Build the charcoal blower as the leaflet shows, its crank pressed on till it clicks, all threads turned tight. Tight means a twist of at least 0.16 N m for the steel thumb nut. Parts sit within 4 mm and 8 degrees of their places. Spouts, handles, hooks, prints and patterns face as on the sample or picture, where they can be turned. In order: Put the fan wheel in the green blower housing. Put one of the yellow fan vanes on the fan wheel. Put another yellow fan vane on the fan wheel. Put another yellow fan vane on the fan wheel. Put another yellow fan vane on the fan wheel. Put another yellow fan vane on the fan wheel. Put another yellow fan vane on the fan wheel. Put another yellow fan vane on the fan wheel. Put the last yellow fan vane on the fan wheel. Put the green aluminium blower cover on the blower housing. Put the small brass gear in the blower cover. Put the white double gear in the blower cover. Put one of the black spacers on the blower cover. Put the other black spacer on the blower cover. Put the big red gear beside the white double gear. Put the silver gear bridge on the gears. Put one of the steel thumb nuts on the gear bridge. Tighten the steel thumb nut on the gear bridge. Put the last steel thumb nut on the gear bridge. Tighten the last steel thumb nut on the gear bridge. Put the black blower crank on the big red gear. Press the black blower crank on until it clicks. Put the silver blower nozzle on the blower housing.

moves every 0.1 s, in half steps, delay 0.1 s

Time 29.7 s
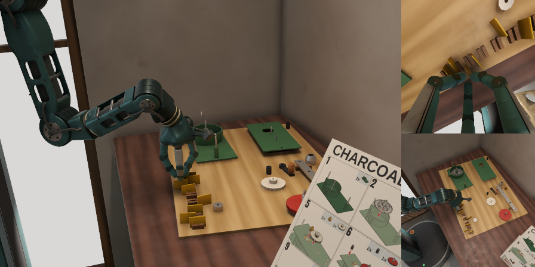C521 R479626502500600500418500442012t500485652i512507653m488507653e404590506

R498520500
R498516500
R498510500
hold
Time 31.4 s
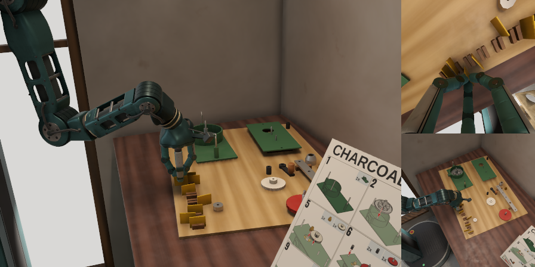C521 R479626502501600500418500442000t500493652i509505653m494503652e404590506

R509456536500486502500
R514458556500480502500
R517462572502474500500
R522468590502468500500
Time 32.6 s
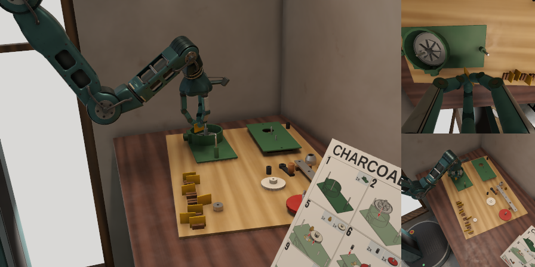C521 R493608559500600499470499405000t500493652i509505653m494503652e432580523

R527480609502474500500
R524486600502476498500
R522496590502480498500
R517508570500484500500
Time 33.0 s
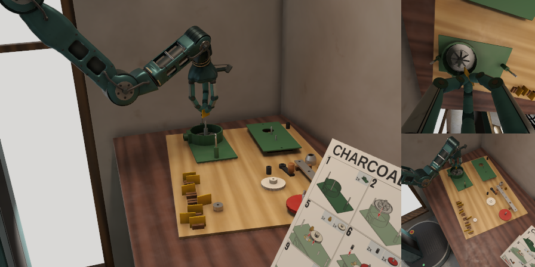C521 R498605578500600499486500401000t500493652i509505653m494503652e440573532

R512520553500488500500
R508534532
R505544517502498498500t501513492i479486485m520490486
R501548504
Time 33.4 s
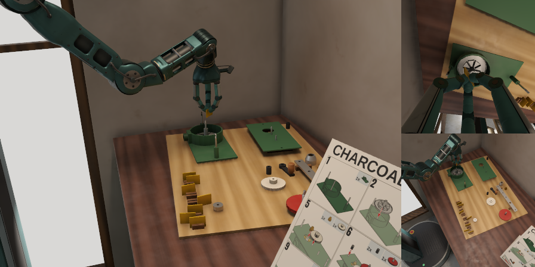C521 R500610588500600499493499400000t500493652i509505653m494503652e444567539

R500548500t501513492i479486485m520490486
R500542500t501513492i479486485m520490486
R500534500t501513492i479486485m520490486
R500522500t501513492i479486485m520490485
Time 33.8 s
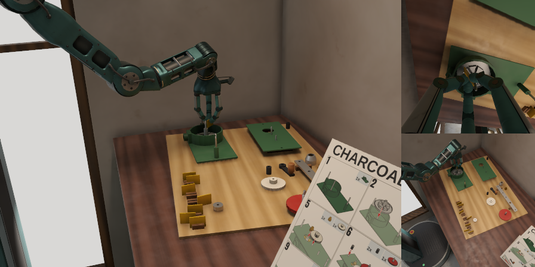C521 R501620589500600500493500400000t500493651i509505653m494503652e443568538

R500514500t501513493i479486485m520490486
Rt500514492i479486485m520490486
hold
hold
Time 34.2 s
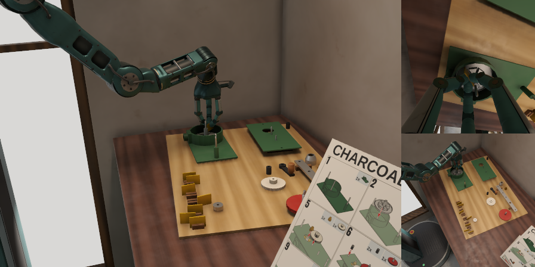C521 R501622589500600500493500400000t500493652i509505653m494503652e442569538

R500502500498500498500
R498506500497500495500
R498512502495500493500
R500514502494500491500
R500516502
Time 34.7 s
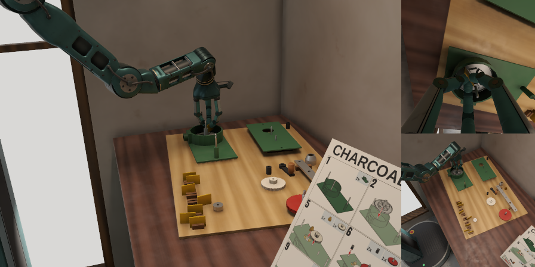C521 R500624589504600497493498400000t500493652i509505653m494503652e440570539

R500516500
R500514500
R500508500
R500504500
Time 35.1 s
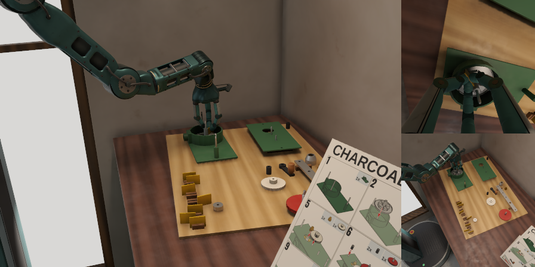C521 R500627589506600496493496400000t500493652i509505653m494503652e440570539

hold
hold
R500504500
R500506500
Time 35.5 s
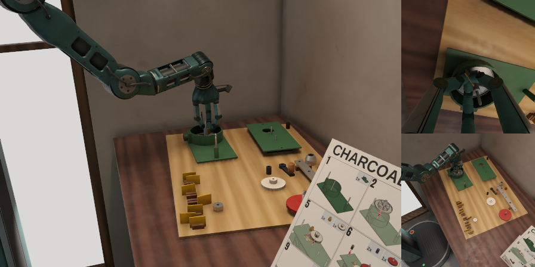C521 R500627589506600496493496400000t500493652i509505653m494503652e440570539

R500506500
R500506500
hold
hold
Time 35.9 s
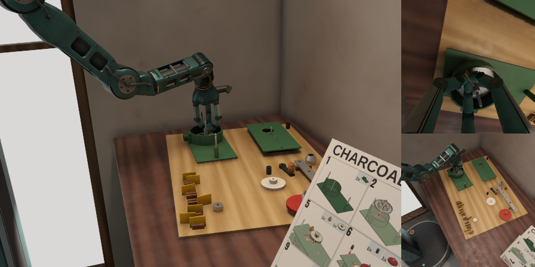C521 R500628589506600496493497400000t500493652i509505653m494503652e440570539

R500502500
R500500500t500509495i484491490m513492491
Rt500500498i495497496m502499497
Rt500493500i503501499m494503500
Rt500492501i503502500m493504501
R500498500t500493502i503502500m493504502
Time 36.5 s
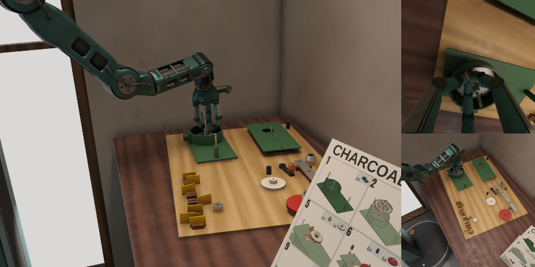C521 R500628589506600496493496400003t500491651i510506652m493504651e440570539

R500488500t500493502
R502478502t500494502i501500500m499501500
R502474502t500495502
R500476502t500500501
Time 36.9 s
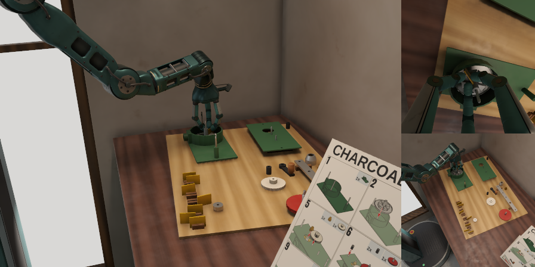C521 R501625589506600496493497400015t500483653i513508652m487508653e440570539

R500484500t500502500
Rt500503499
hold
hold
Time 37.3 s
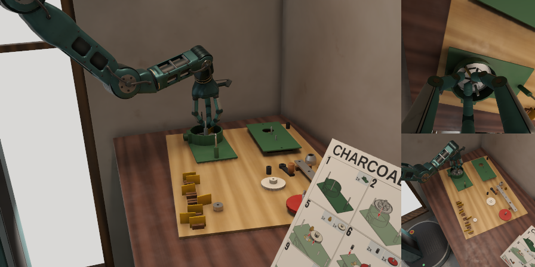C521 R500622589506600496493496400013t500485653i513508652m487508652e440570539

R500494500t500498500i502501500m498501500
R500486500
R500474500
R498462498
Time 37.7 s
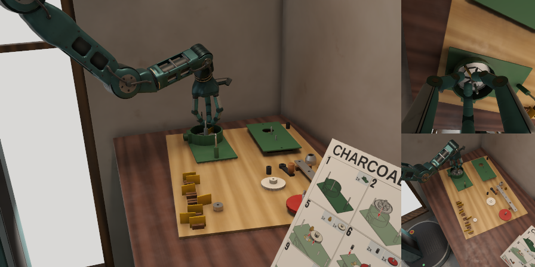C521 R500619589506600496493496400017t500483653i515508652m485508652e440570539

R498454491
R498454479500502500500
R495462460500506500500
R490474443500508502500
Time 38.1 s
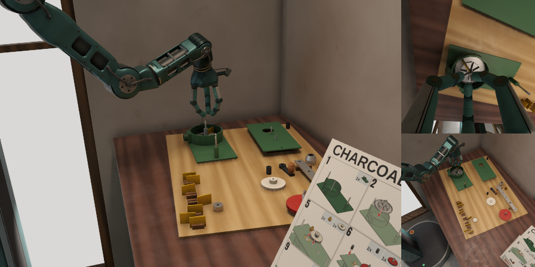C521 R500610585506600496491497400018t500483653i515509652m485509652e440571537

R486490422502510502500
R483502405502514502500
R481514393502516502500
R480520386502518502500
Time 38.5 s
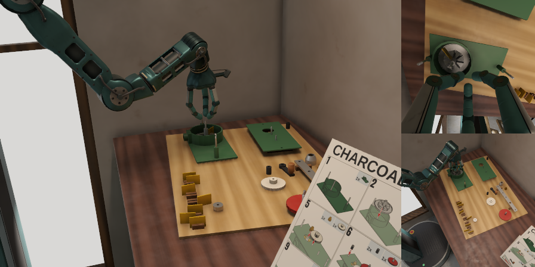C521 R496610566505600497482498402018t500483653i515509652m485509652e435578527

R481522383502520502500
R479522382502520502500
R481522385500522502500
R479522384500524502500
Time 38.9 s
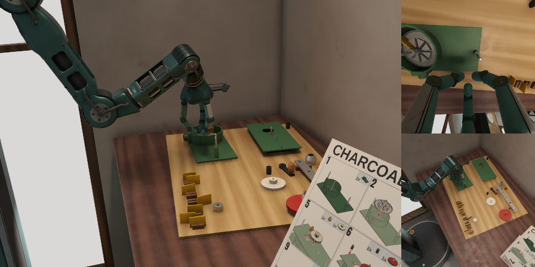C521 R493614545503600499470500405018t500483653i515509652m485509652e428583518

R481520385502526502500
R480520386502528502500
R480522386500528502500
R480522388500528502500
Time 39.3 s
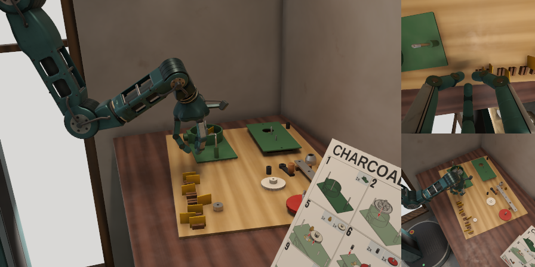C521 R488618520502600500452501412018t500483653i515509652m485509652e419586509

R482522399500526502500
R486524414500522502500
R490522433500518502500
R493520452500514502500
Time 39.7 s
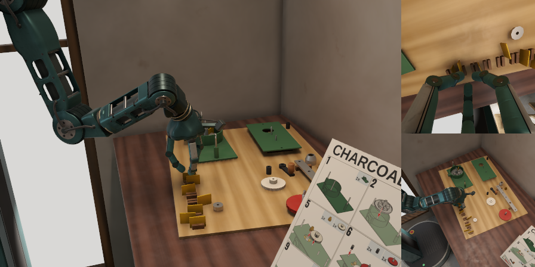C521 R485623499500600501436501423018t500483653i515509652m485509652e414588503

R495514473
R496510487498504500500
R499506496
hold
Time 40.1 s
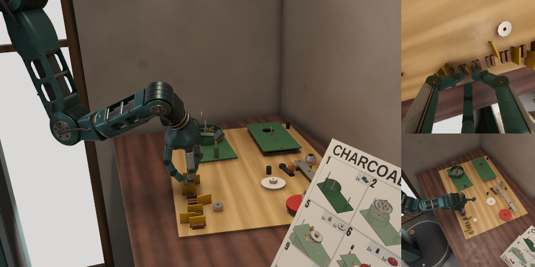C521 R484626495500600500433500426018t500483653i515509652m485509652e413588502

hold
hold
R500508500
R500516498500498500500
R500520498
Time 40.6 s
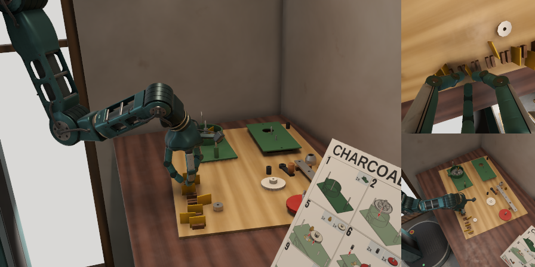C521 R484627495500600500433500426018t500483653i515509652m485509652e412588502

R500518500
R500512500
hold
hold
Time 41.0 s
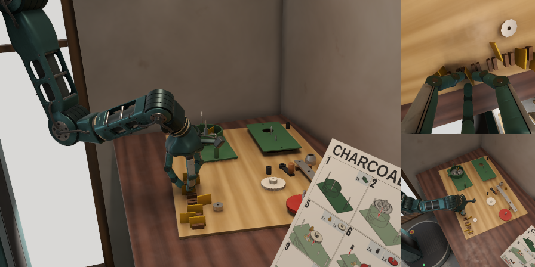C521 R484630495500600500433500425018t500483653i515509652m485509652e412588503

hold
R500500498t500506500i496498500m504498500
hold
R500502498t500506500i496498500m504498500
Rt500506500i496497500m504498500
Rt500506500i496497500m504498500
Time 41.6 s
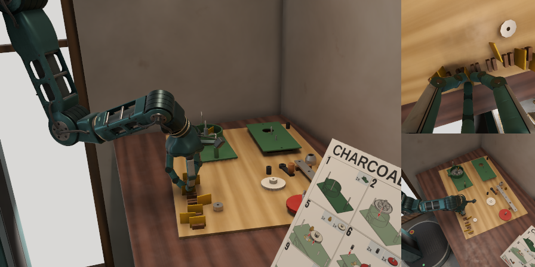C521 R484630494500600500433500425007t500490653i511506653m489506652e412588502

Rt500504500i499500500m504497500
Rt500500499m505497500
R500498500m505497500
R500494500t500508496i490494495m507496496
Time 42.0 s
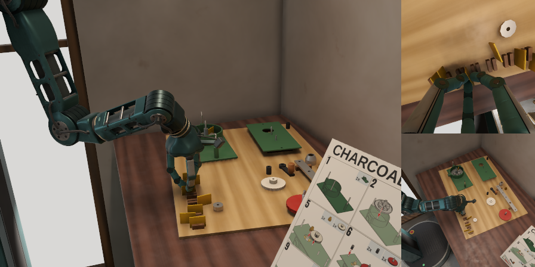C521 R484630494500600500433500425004t500492653i511507653m492504653e412588502

R502486502t500515493i483490490m514492490
R502478509500496500500t500519490i477487485m519489484
R503470517500492500500
R504464533500484500500
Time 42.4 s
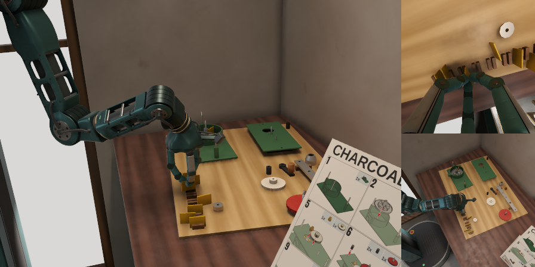C521 R484627495500600500435500424000t500494652i509505653m494504652e412588502

R507462552500474500500m518489486
R508464575500462500500
R511466592502456498500
R513472604502450498500
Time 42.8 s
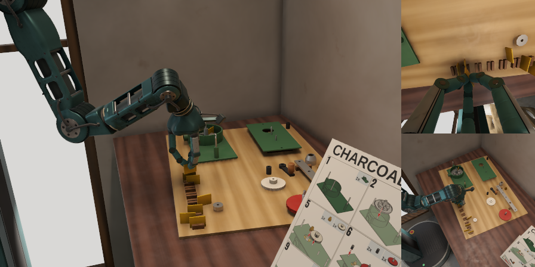C521 R486618510501600500456500410000t500494652i509505653m494504652e418587505

R514474612500446498500
R513476616500444498500
R513476616502444498500
R513478616502446498500
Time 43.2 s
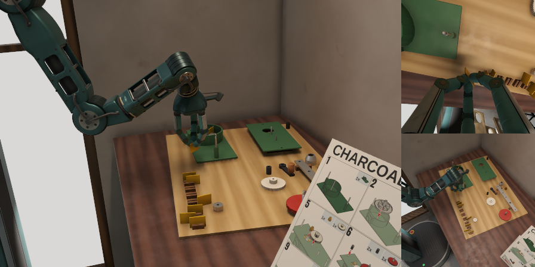C521 R489613534502600501495501400000t500494652i509505653m494504652e427583512

R513478614502450498500
R513476614502452498500
R513476614500452498500
R513476616500452498500
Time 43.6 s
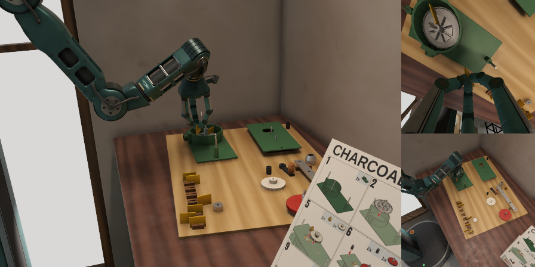C521 R491609555503600502526501404000t500494652i509505653m494504652e435579520

R514478612500456500500
R513484604500460502500
R511492592500466502500
R509504573500472502500
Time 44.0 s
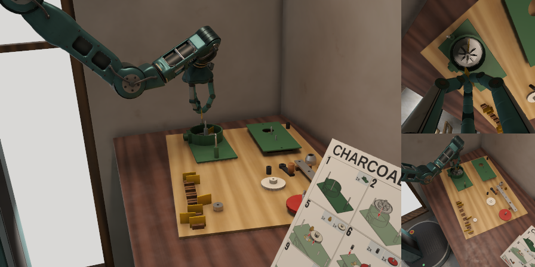C521 R494605581501600501557500418000t500494652i509505653m494504652e447565537

R506518554500480500500
R504532533500488500500
R503544517502494500500
R501548506
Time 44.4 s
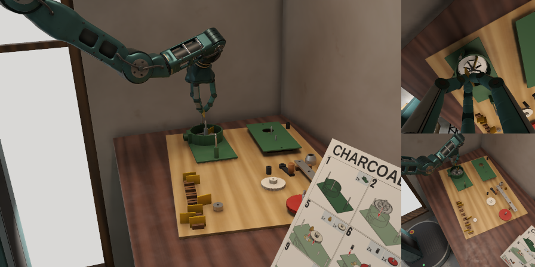C521 R495611589501600501566500425000t500494652i509505653m494504652e450560542

R500548502
R500542500500500500500
R500534498
R500522500
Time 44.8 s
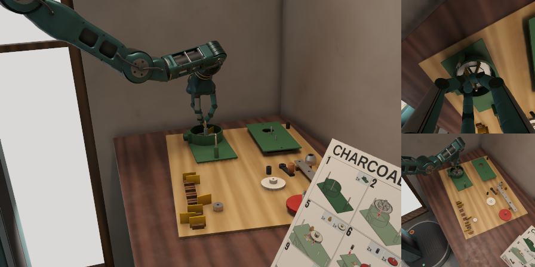C521 R495620589500600501566501425000t500494652i509505653m494504652e450560542

R500514500
R500508500
hold
hold
